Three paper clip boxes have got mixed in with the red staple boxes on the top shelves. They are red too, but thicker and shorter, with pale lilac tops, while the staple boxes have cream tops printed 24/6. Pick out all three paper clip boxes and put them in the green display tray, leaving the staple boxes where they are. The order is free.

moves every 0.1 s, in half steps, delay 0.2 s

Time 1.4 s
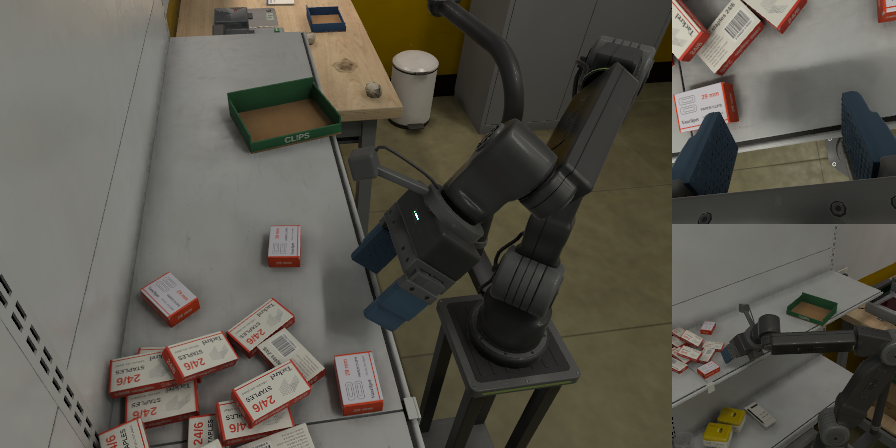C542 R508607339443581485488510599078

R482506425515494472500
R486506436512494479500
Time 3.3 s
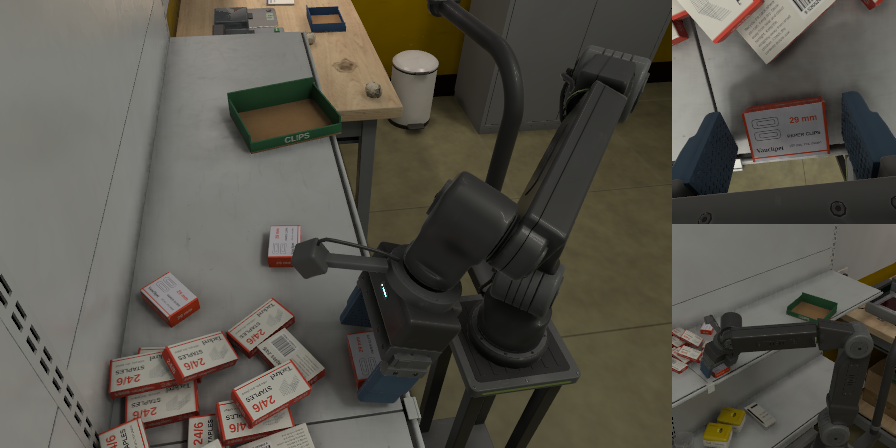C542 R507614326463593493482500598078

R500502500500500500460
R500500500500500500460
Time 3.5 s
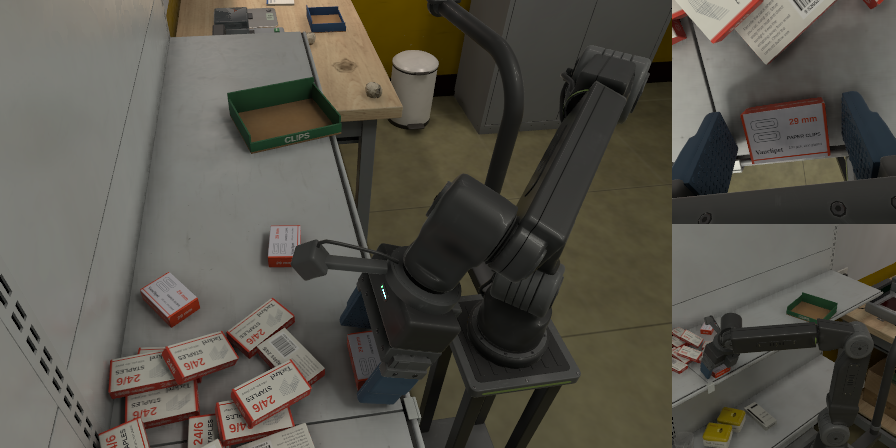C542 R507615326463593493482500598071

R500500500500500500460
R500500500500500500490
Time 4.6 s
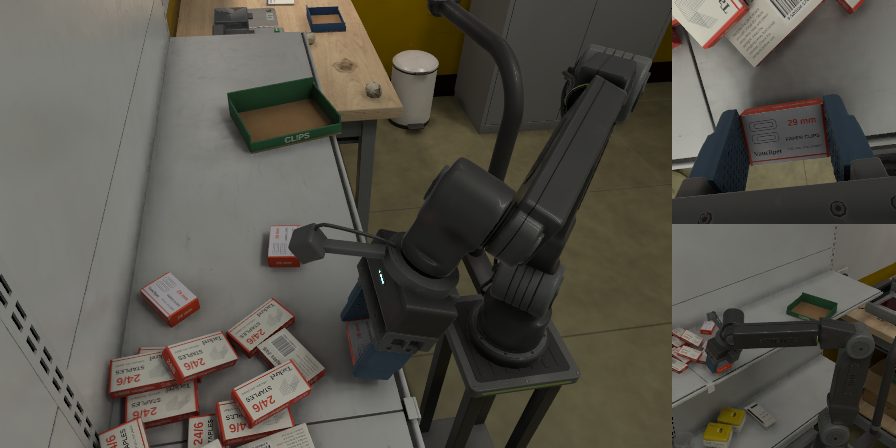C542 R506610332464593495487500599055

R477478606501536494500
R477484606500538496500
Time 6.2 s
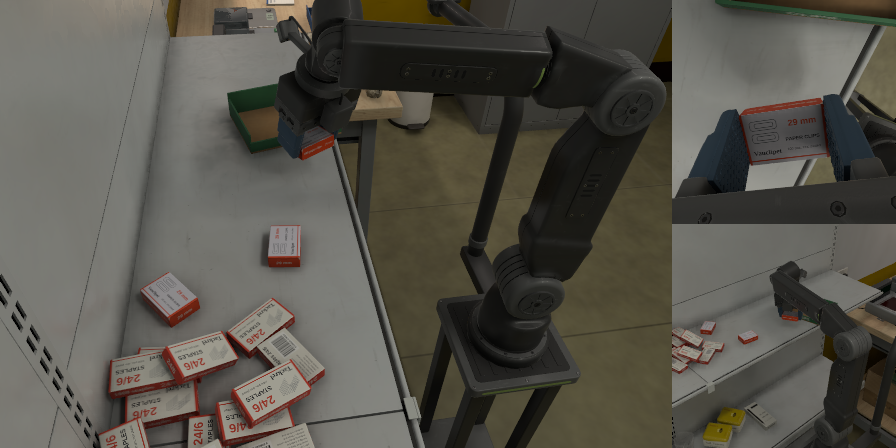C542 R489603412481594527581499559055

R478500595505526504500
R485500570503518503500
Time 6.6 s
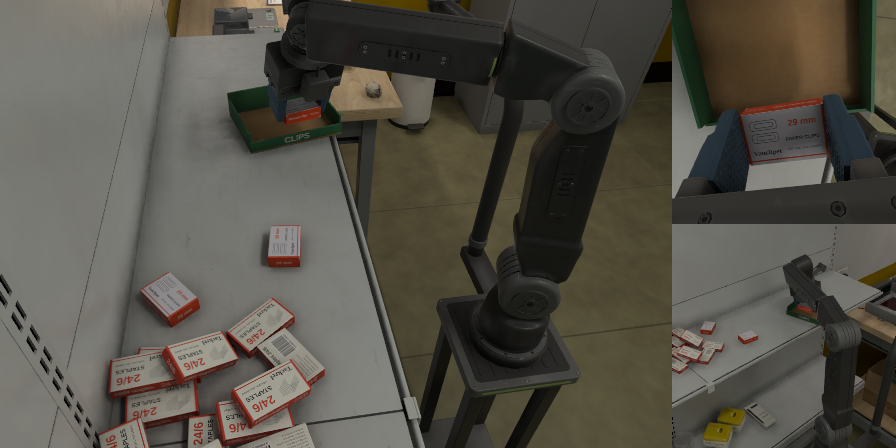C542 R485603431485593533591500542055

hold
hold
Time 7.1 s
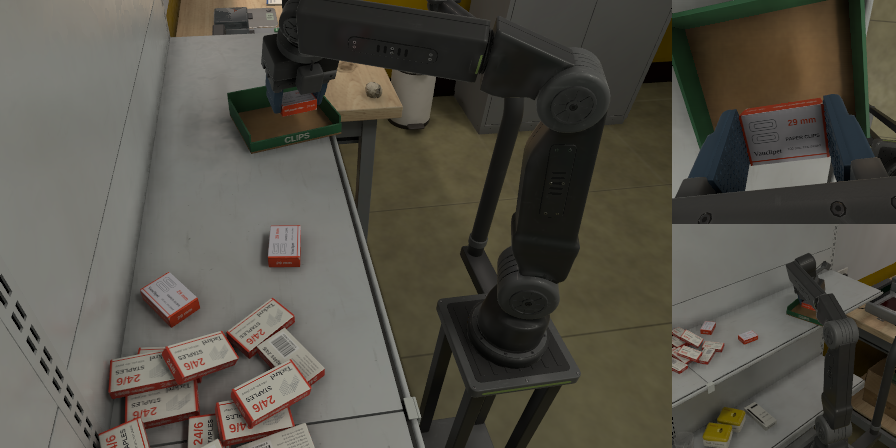C542 R484603434485593534591500541055

R502544505500502500500
R501548503
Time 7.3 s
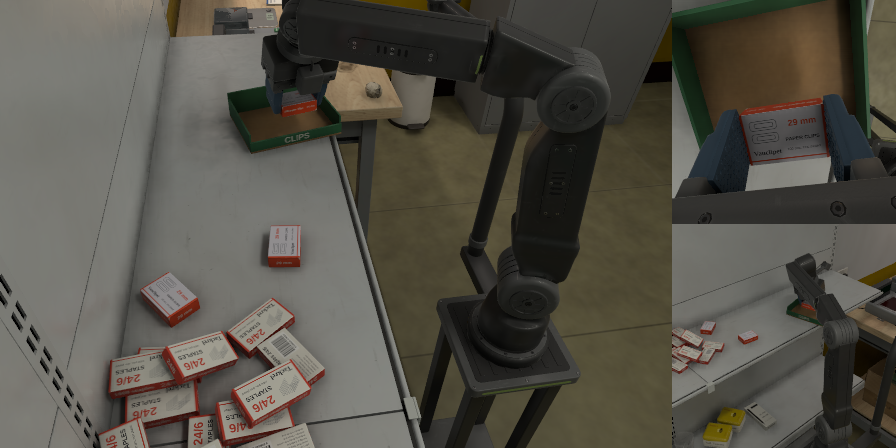C542 R484605434485593534591500541055

R500538500
R500524500500500500510
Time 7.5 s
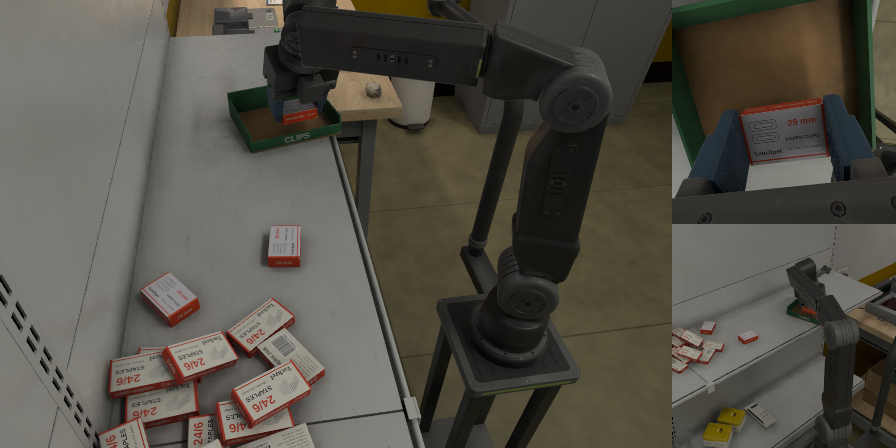C542 R484610435485593535592500540055

R500510500500500500508
hold
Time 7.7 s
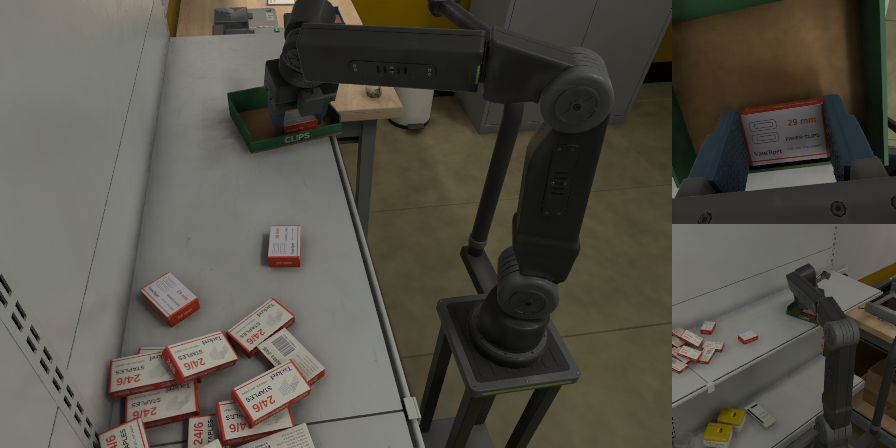C542 R484614435485593535592500540055

hold
hold
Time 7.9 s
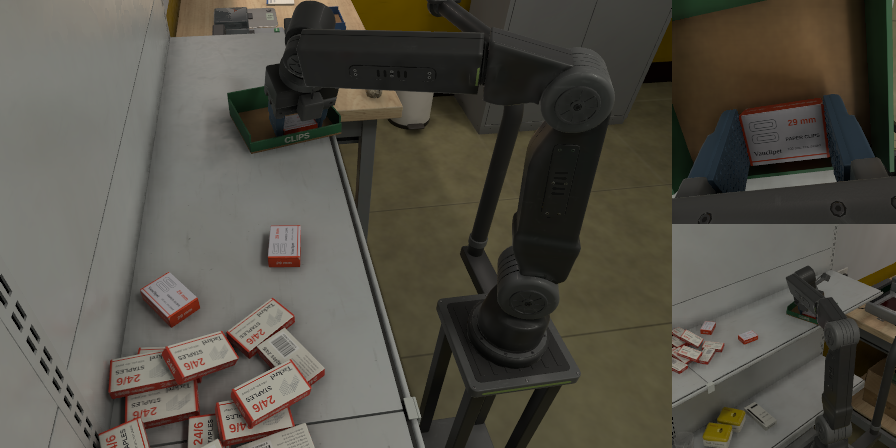C542 R484614435485593535592500540055

hold
hold
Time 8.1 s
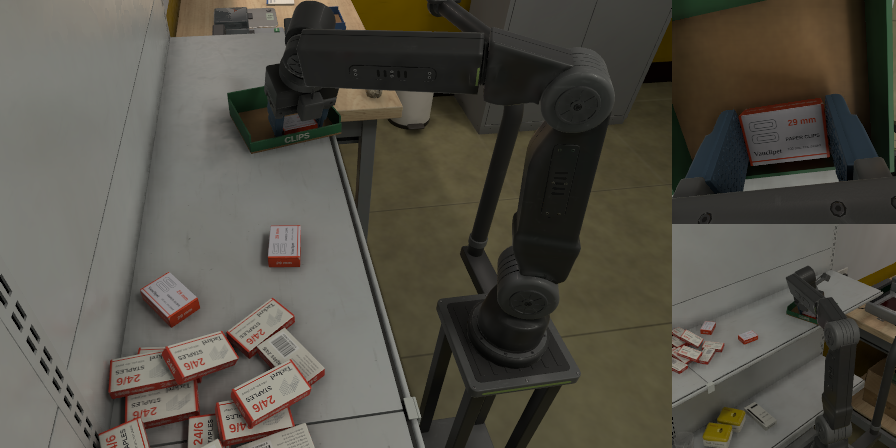C542 R484614435485593535592500540063

hold
R500484500
R501464494500496500500
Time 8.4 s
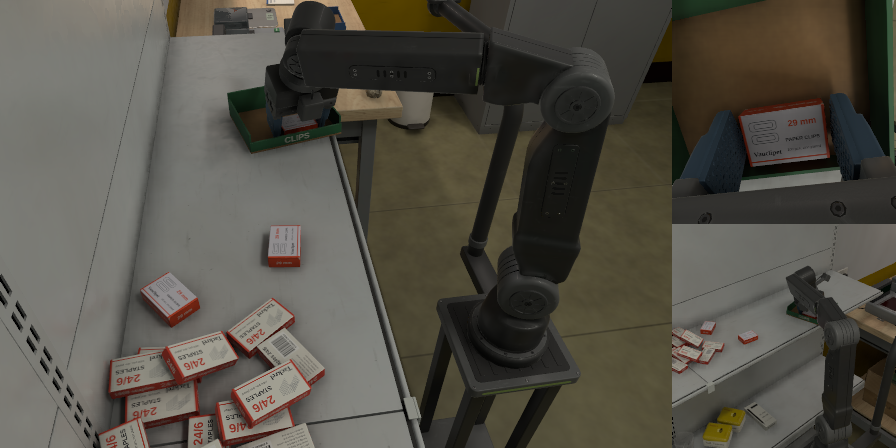C542 R484614435485593535592500540063

R499446469498486499500
R497440444495476496515
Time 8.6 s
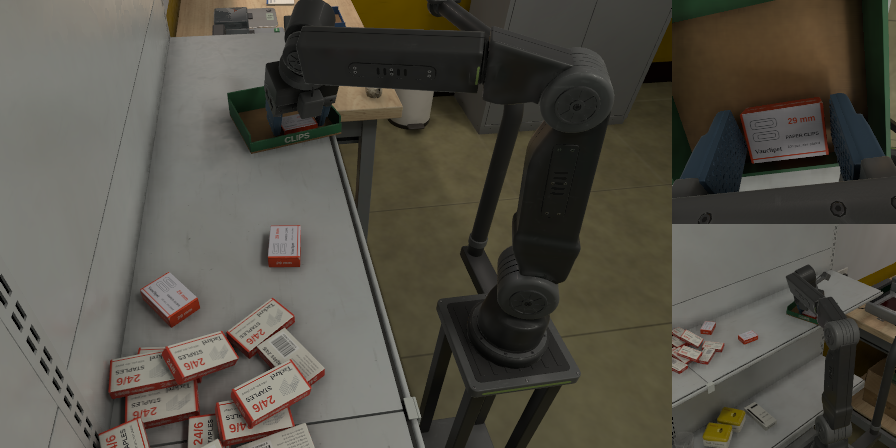C542 R484611435485593534591500541063

R498454428495468496500
R500474425495466496500
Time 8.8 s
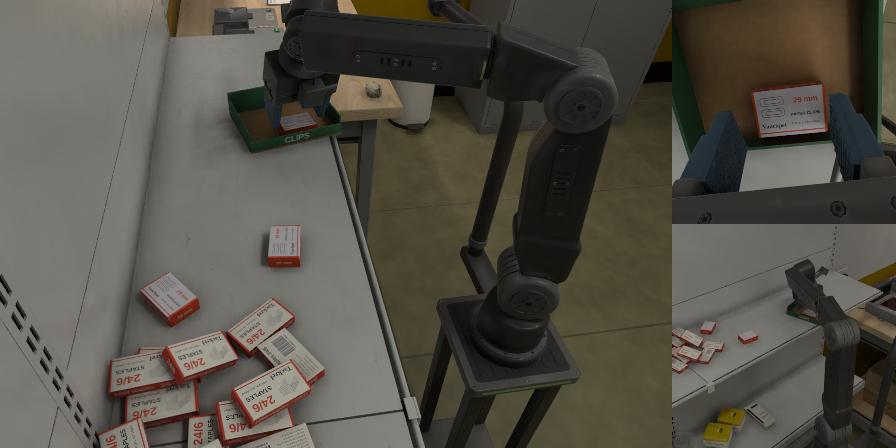C542 R484605429483593532588499548063

R499488427495464497500
R496494432496464498500
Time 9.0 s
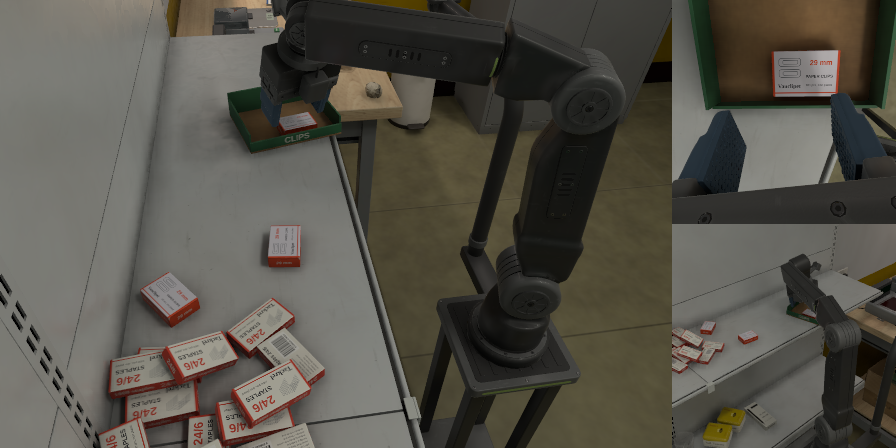C542 R484602421481594528581499559073

R497500435496464498500
R498502437496464498500
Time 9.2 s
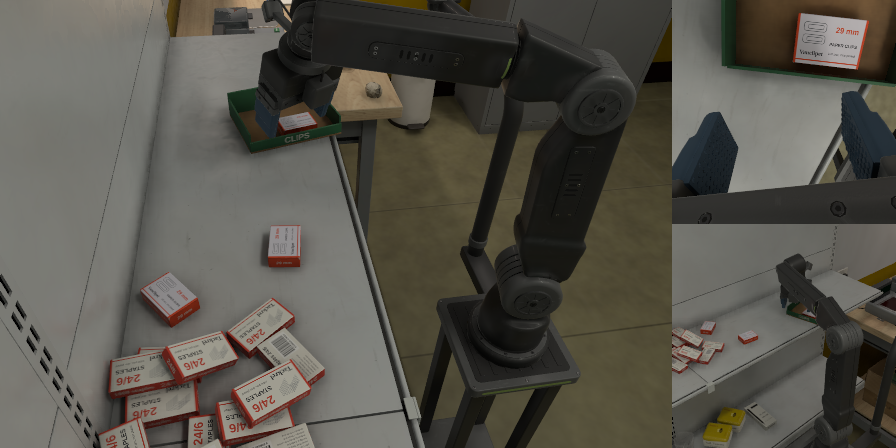C542 R484601414478594524572499569078

R500504438498464499500
R500506438497462501500
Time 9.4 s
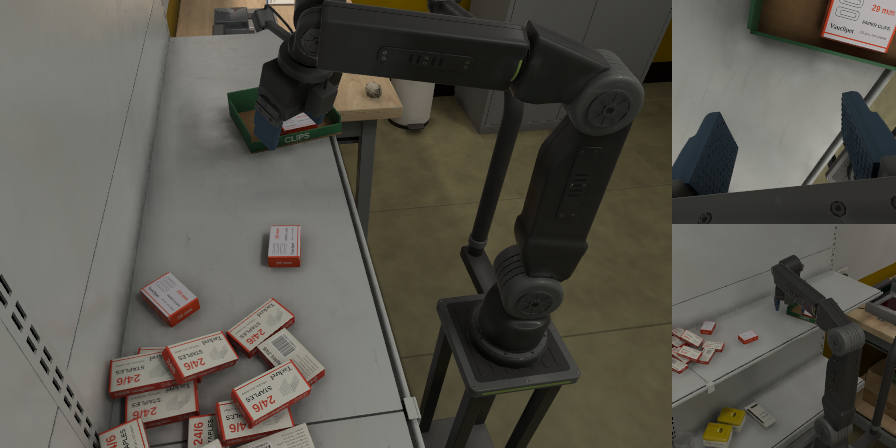C542 R484601407476595520563499578078

R500506438499462502500
R497508439499464502500
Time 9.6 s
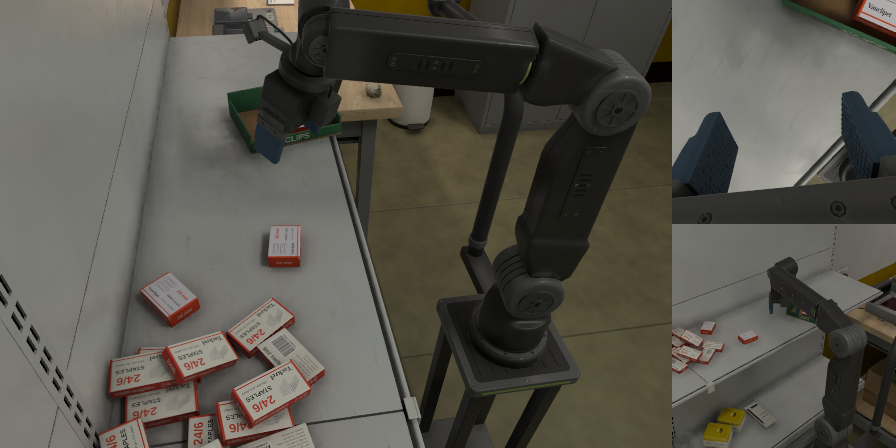C542 R484602401473595516552500586078

R498508437499464502500
R499510436498464504500
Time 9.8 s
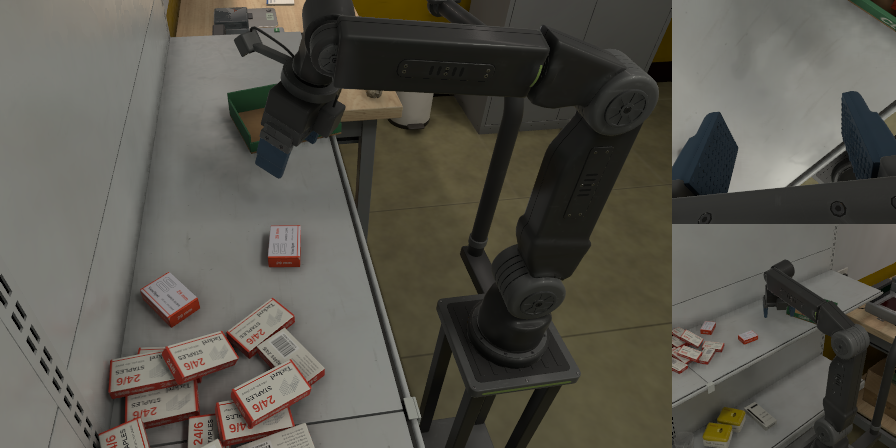C542 R484602394471595513540500592078

R499512431500464504500
R498512428500464504500
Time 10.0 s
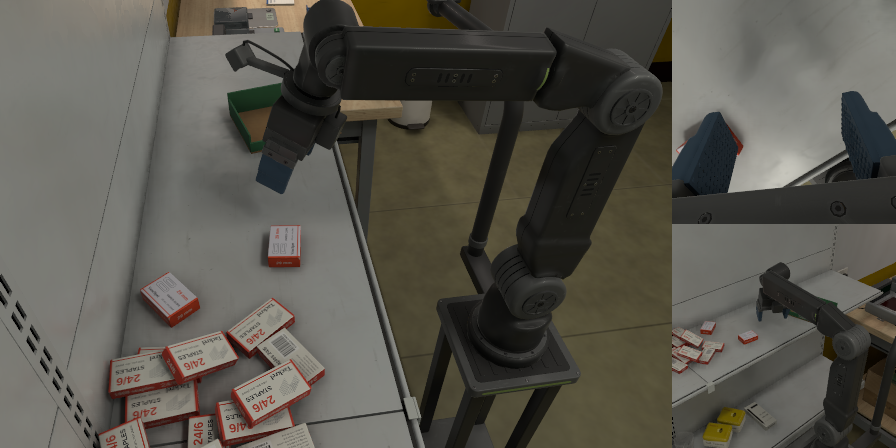C542 R484603388468594508527501596078

R498514424500466504500
R499514427502470505500
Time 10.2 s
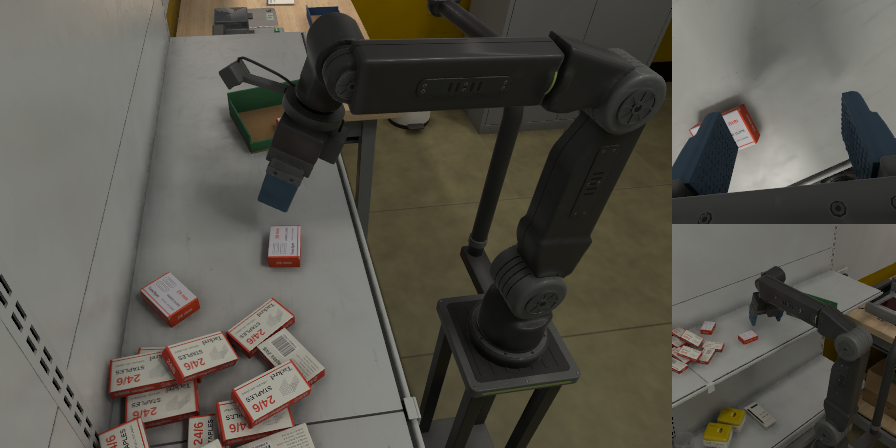C542 R483605380466594505514500599078

R498512442500478504500
R498508462498486504500
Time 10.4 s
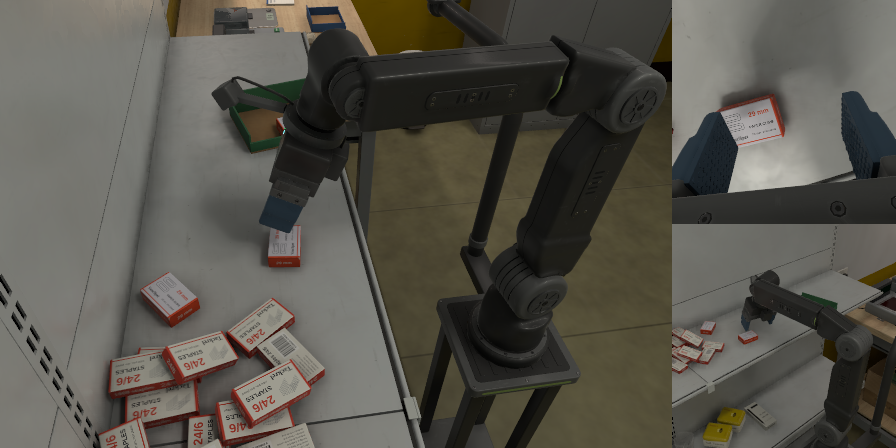C542 R483606372464593501503500600078

R500504480499494502500
hold
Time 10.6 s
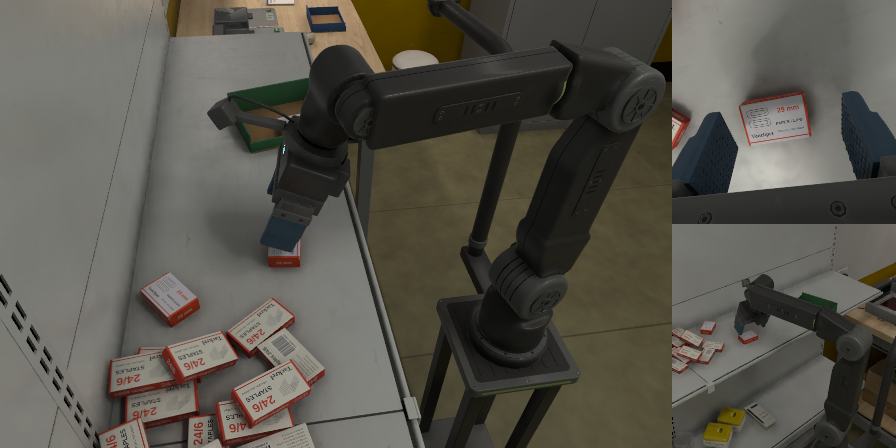C542 R483607368463593499498500600078

hold
hold
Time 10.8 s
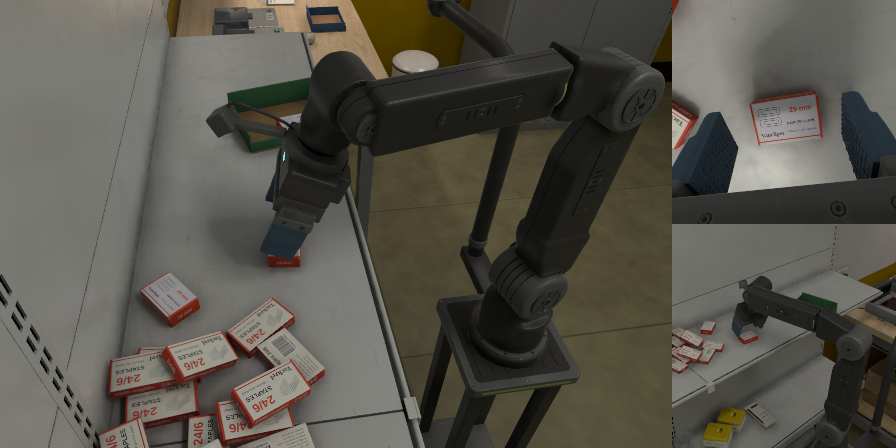C542 R483607367462593499497500600078

R500510500
R501522498
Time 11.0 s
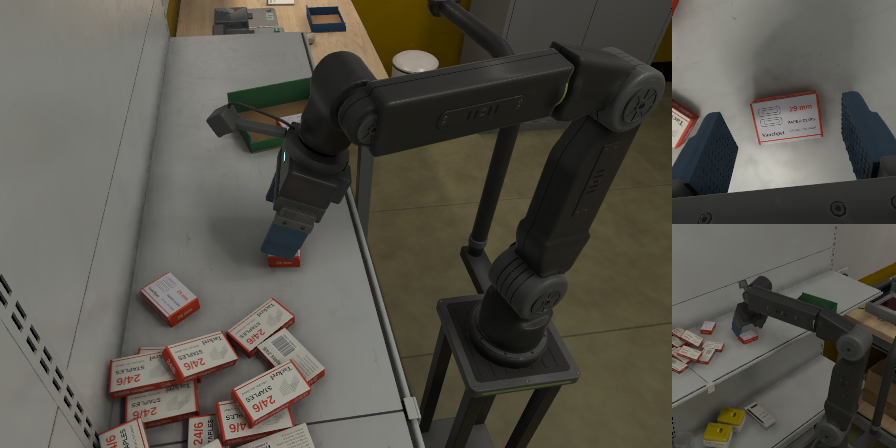C542 R483607367462593499497500600078

R501530498
R500530500
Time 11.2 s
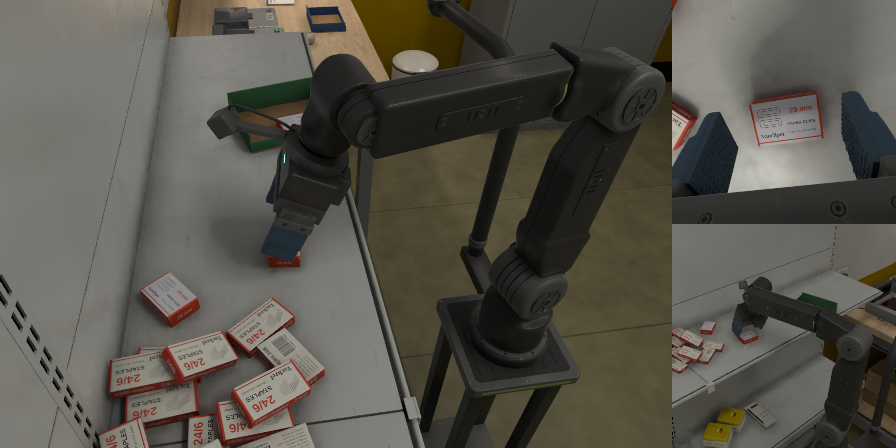C542 R483609367462593499497500600078

R500524500
R500514500500500500460
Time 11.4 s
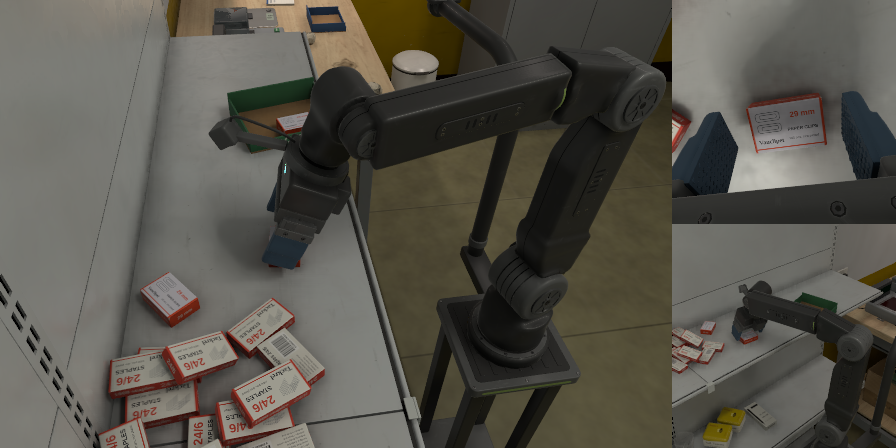C542 R483613367462593499497500600078

R500506500500500500460
R500504500500500500460
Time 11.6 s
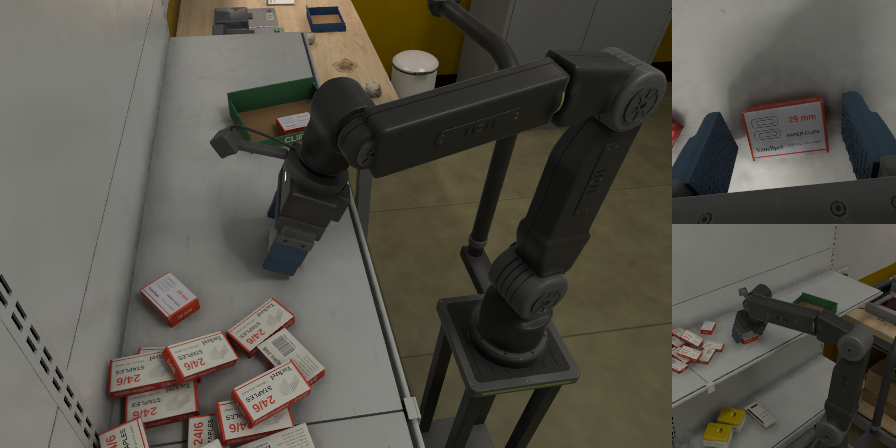C542 R483614367462593499497500600078

hold
R500502500500500500460
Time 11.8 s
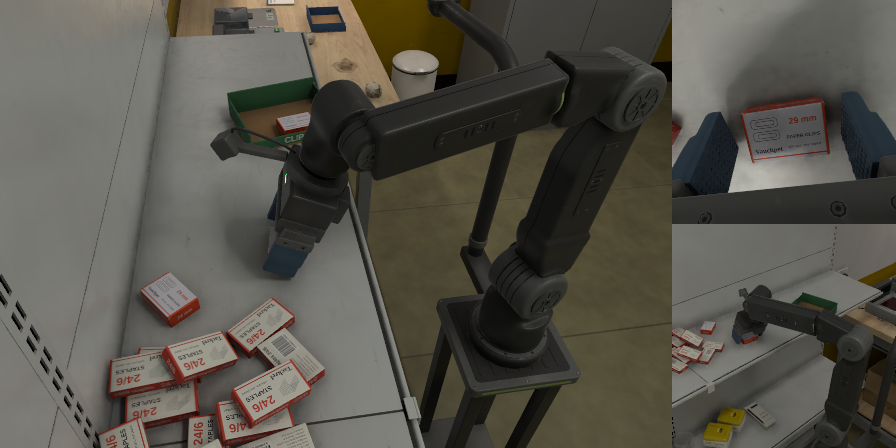C542 R483615367462593499497500600068

R500500500500500500460
R500500500500500500490
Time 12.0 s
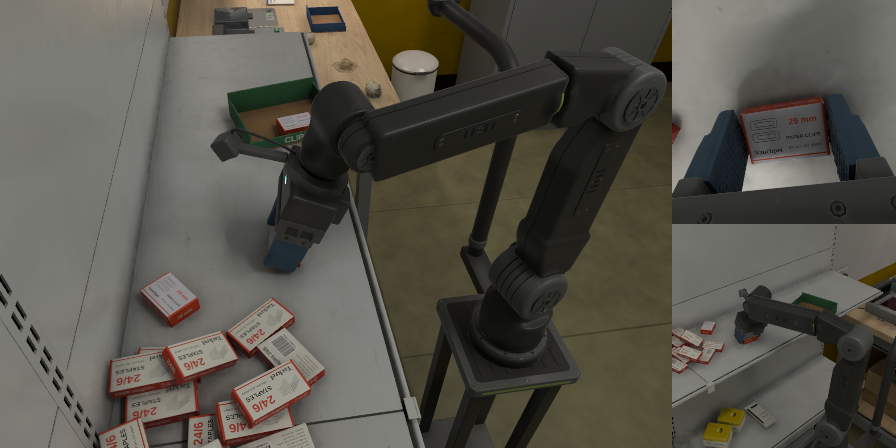C542 R483615367462593499497500600055

R500500500500500500490
R500500500500500500490
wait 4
R501486507500502500500
R500470520499506497500
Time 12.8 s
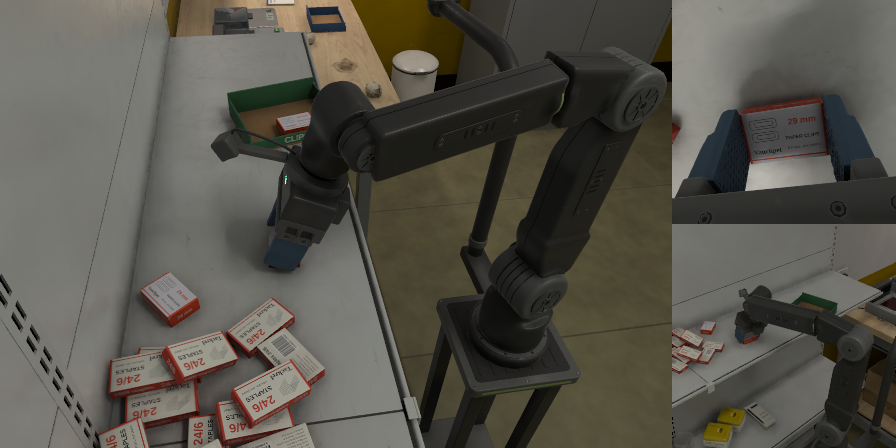C542 R483615367462593499497500600055

R497462549499516497500
R495464577498526495500
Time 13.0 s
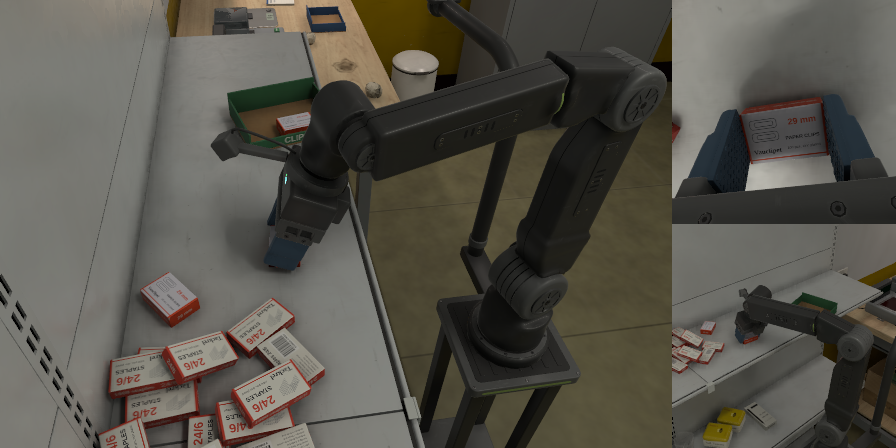C542 R483613368462593499498500600055

R496472589498532495500
R495482586500534496500
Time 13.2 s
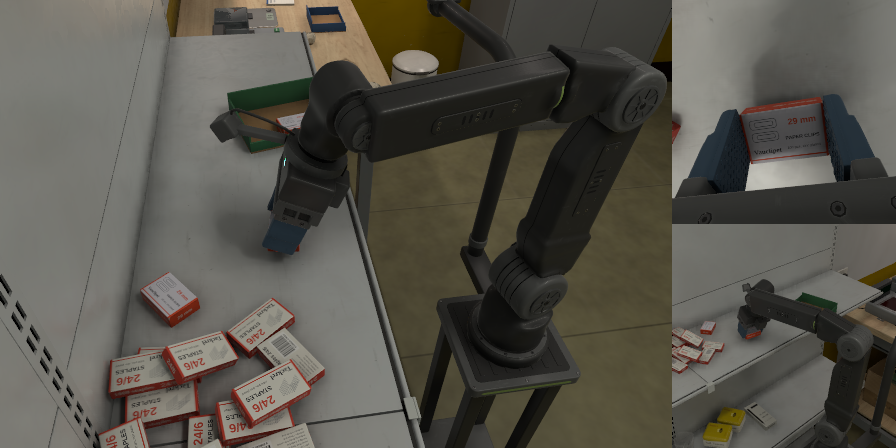C542 R483609374464593501505501600055

R495490582500536496500
R497494578500538496500
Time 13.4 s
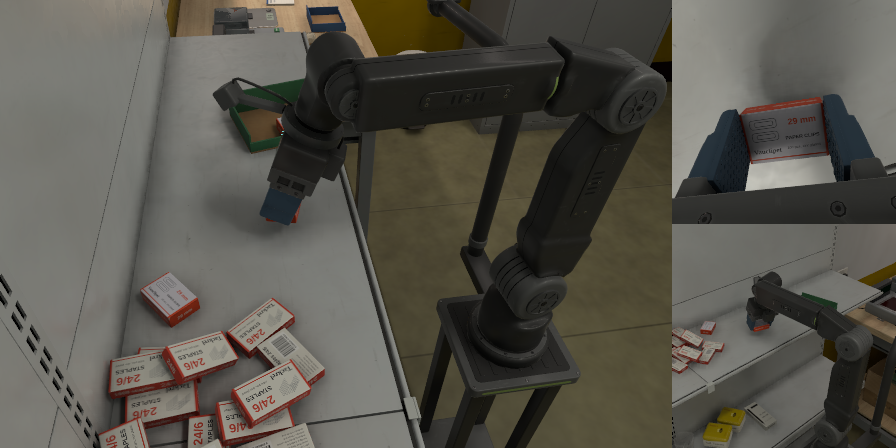C542 R483606383466594504517502599055

R497496573502536496500
R498496572502536496500
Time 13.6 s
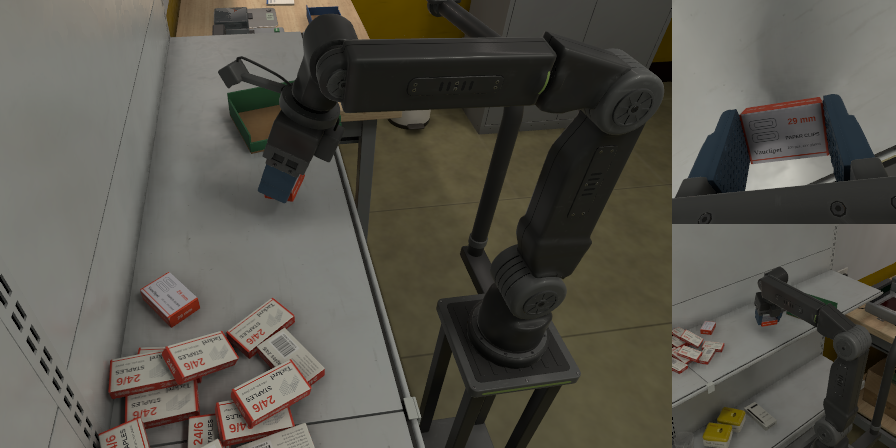C542 R482606391468595508530502596055

R496498571501536498500
R497498569503536499500
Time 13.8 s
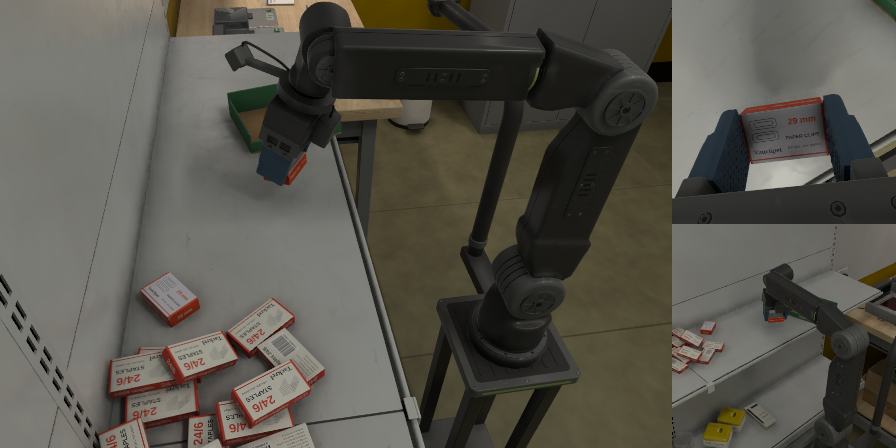C542 R482605399471595513542501591055

R497498569503536499500
R496500571503536499500
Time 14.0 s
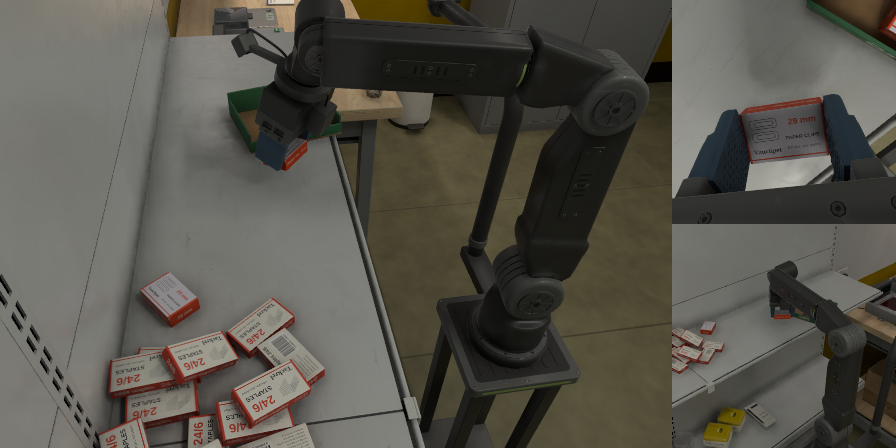C542 R481605406474595516554501584055

R498500572504536502500
R497502573505536503500
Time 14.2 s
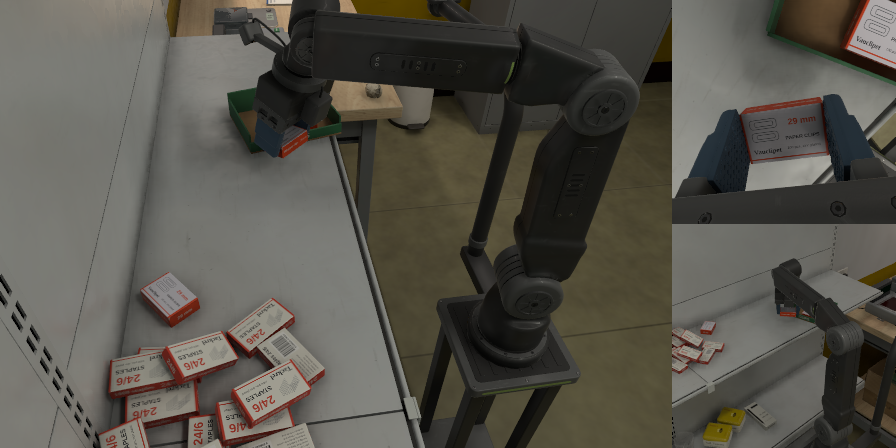C542 R481605414476595520564500577055

R496502580505536504500
R496502584503536503500
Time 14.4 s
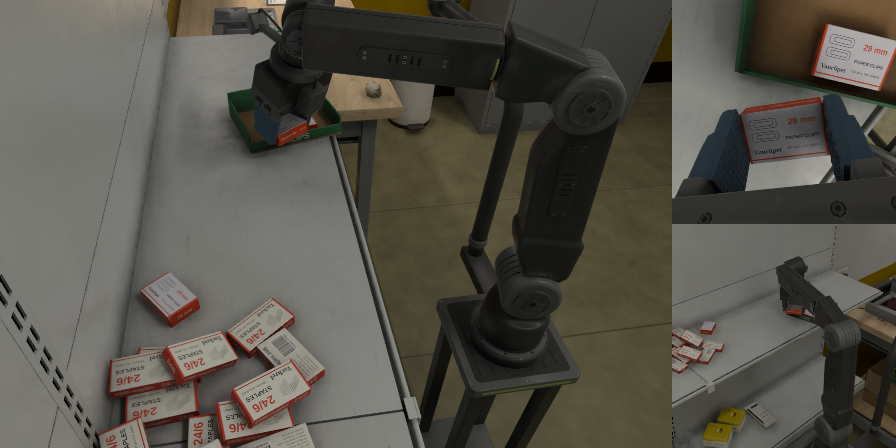C542 R481605421479595524574499568055

R495502586505534504500
R497502582505528503500
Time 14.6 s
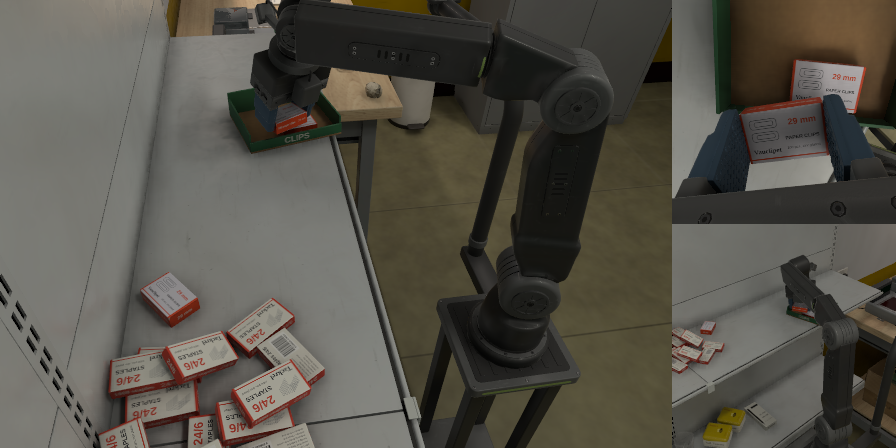C542 R480605430481594528582499557055

R497502563504520502500
R499500541504512502500
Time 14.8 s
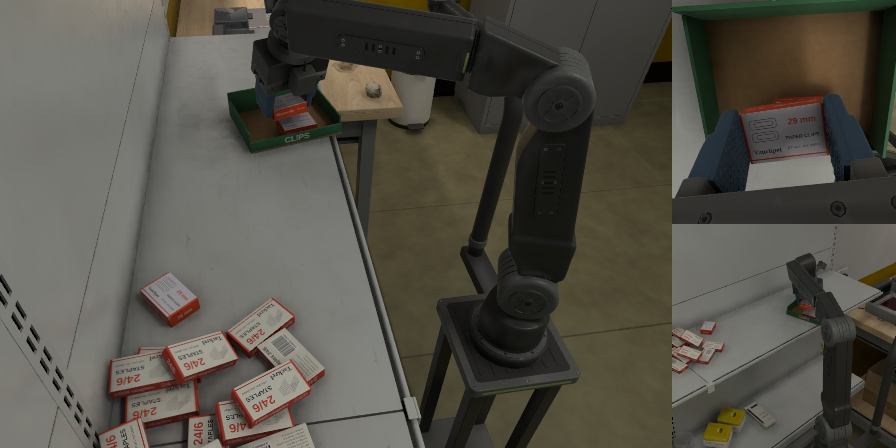C542 R480605439483593532588500547055

R498500519
R499500506
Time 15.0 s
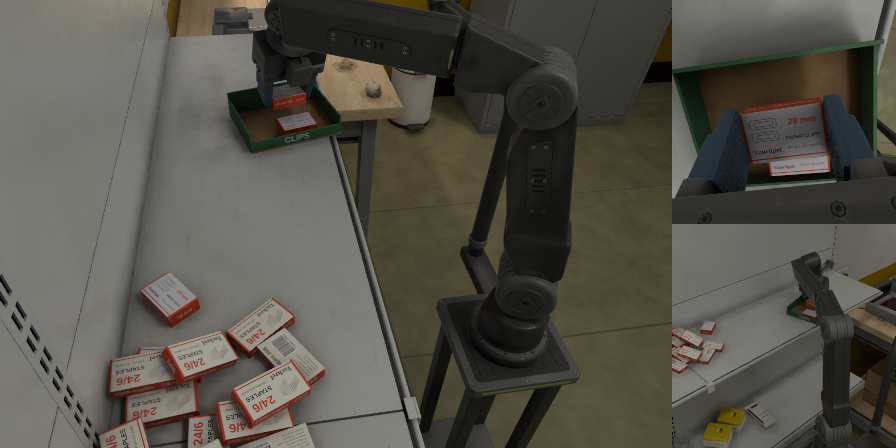C542 R480606445485593533591500541055

R500500500500500500500
hold
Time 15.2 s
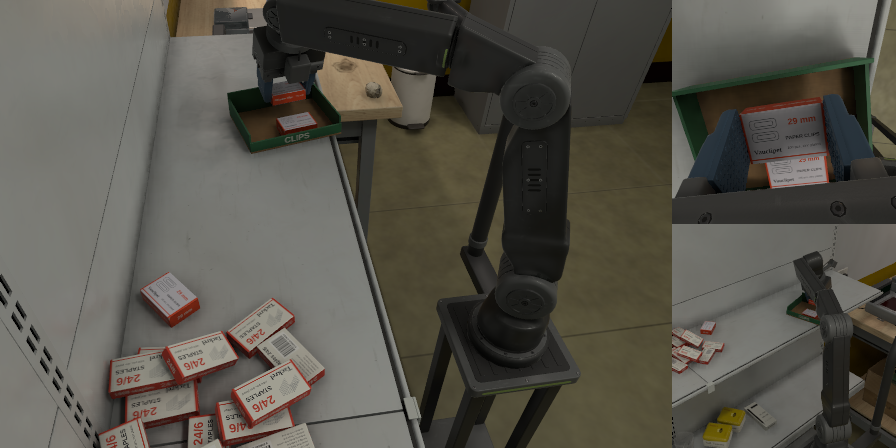C542 R479606446485593535592500540055

hold
R500512500
R500524500
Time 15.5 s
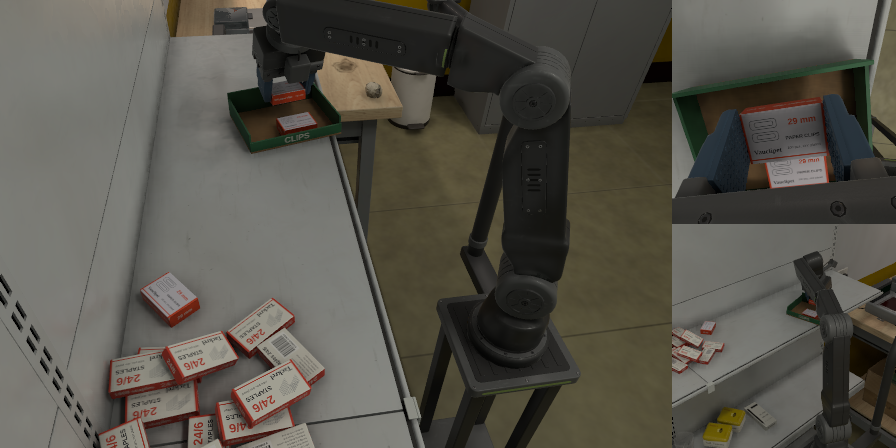C542 R479606446485593535592500540055

R500534500
R501536498
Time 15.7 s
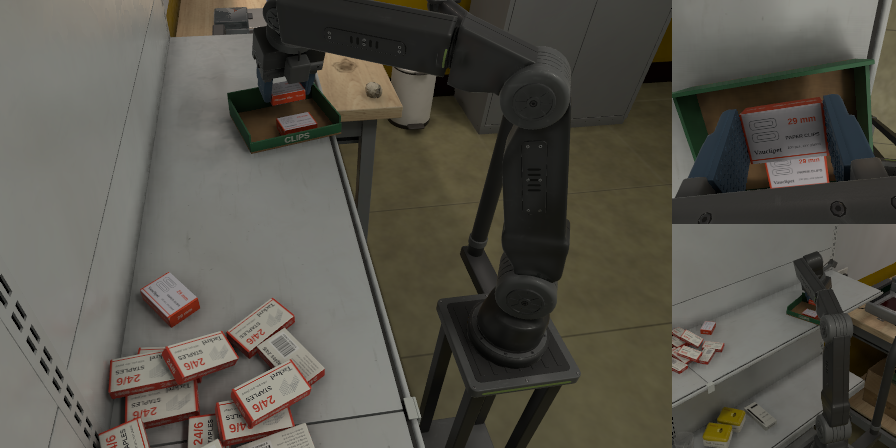C542 R479607446485593535592500540055

R501530498
R500518500500500500510
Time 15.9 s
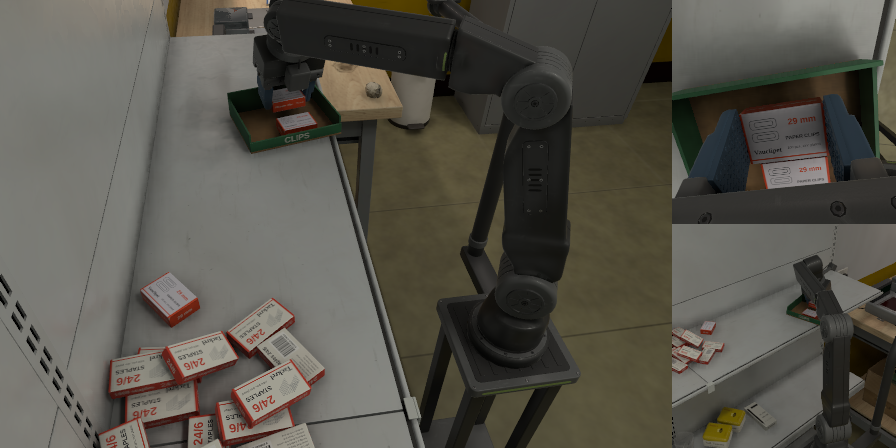C542 R479611446485593535592500540055

R500508500500500500508
hold
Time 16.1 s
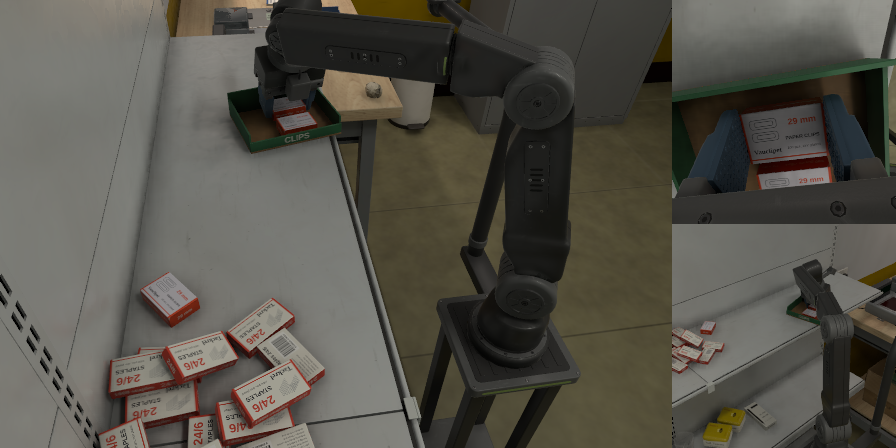C542 R479614446485593535592500540055

hold
hold
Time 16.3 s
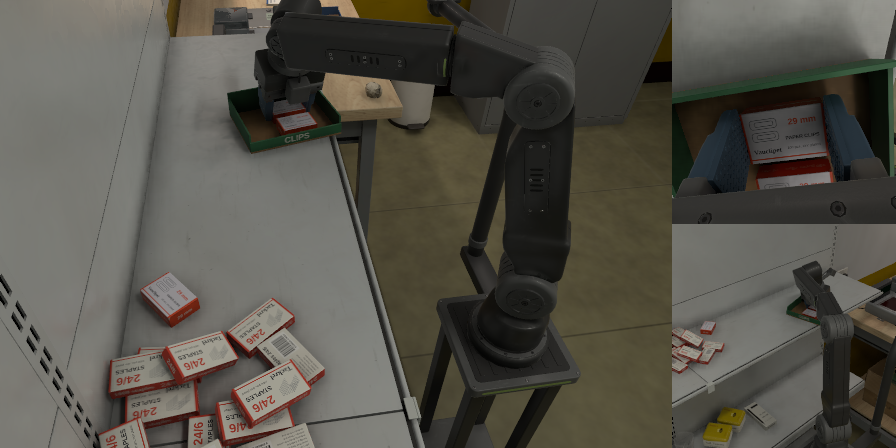C542 R479614446485593535592500540055

hold
hold
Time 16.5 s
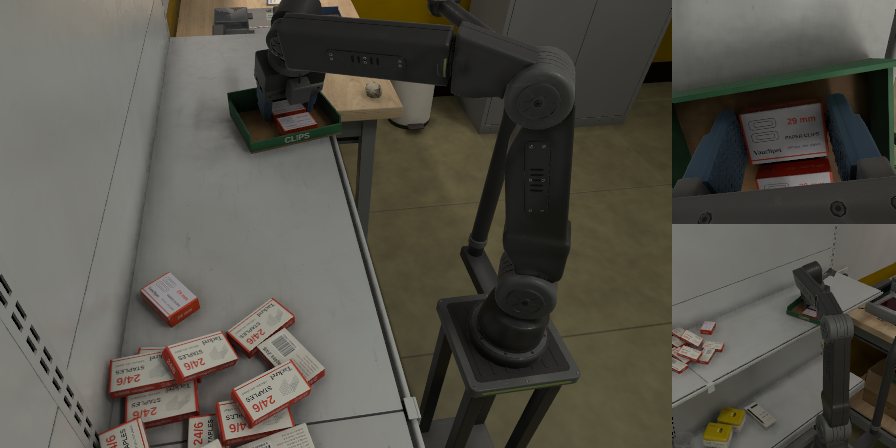C542 R479614446485593535592500540063

hold
R500486500
R499470497
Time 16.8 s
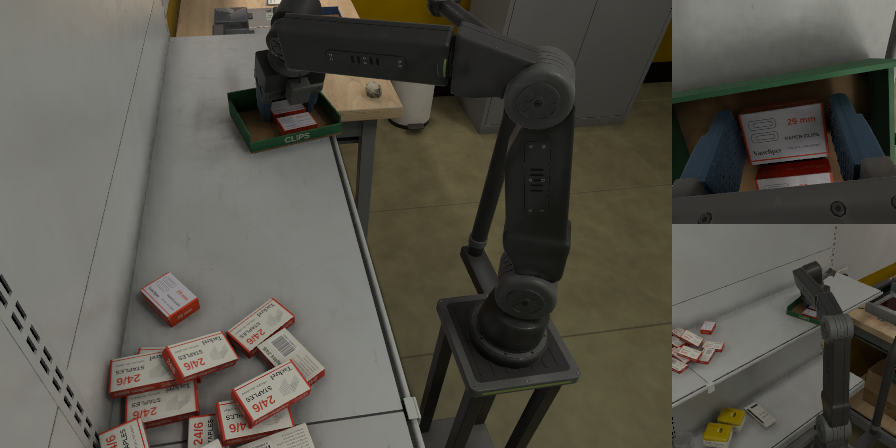C542 R479614446485593535592500540063

R495448482497504503500
R490436460493512506514
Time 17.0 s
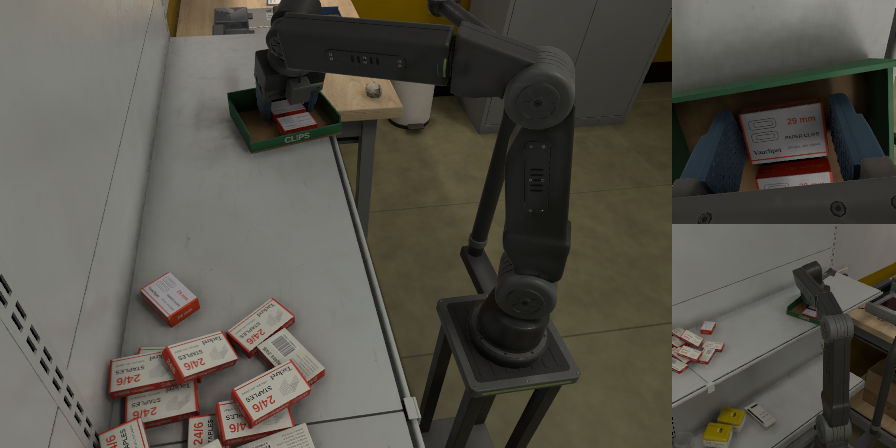C542 R479613446485593535592500540063

R483444428487522509500
R477462403481530513500
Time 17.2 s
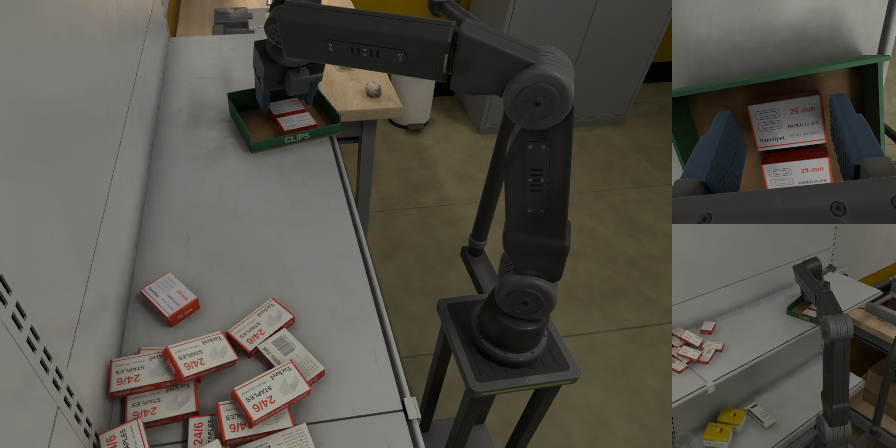C542 R479607444485593534592502538063

R474478389477536516500
R472490384472540518500
